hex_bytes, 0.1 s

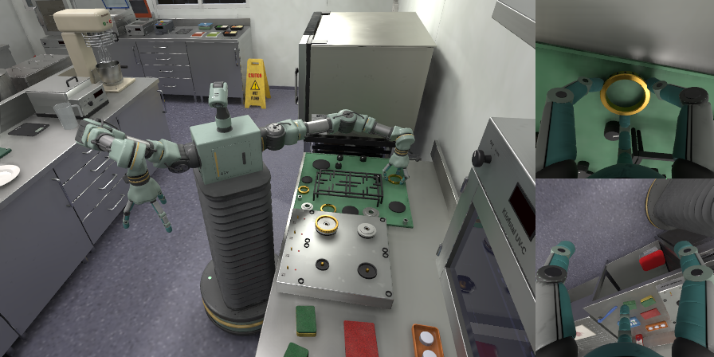R -401 727 790, 0 100 0, 94 0 35, 142, tips 0 -82 147, 71 41 147, -71 41 147. L 599 1054 1373, 0 100 0, 47 0 -88, 65, tips 0 42 146, 35 -21 146, -34 -20 145. Base. Camera 1080, -3 60 80, 100 5 0

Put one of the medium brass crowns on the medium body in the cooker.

8008008008008008000008008008008008008008008008007F880672E800800800A4680081B80D81C7F38107E67F381A800800800
